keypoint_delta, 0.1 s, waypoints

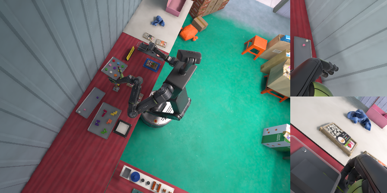R 292 1760 1232, -8 100 4, 29 -2 96, 7, tips 17 31 106, 18 63 108, 6 43 74, -10 40 66, -22 39 60. L -69 1337 667, -59 18 79, 68 -42 60, 96, tips 15 12 123, 21 -106 124, 4 -106 125, -13 -107 122, -28 -104 102. Base. Camera 1761, 13 93 33, 99 -14 0

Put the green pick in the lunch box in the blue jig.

R499502498504501504499501492t500505500i500495500m500500500r500500500l500500500 L500500500 B500500500
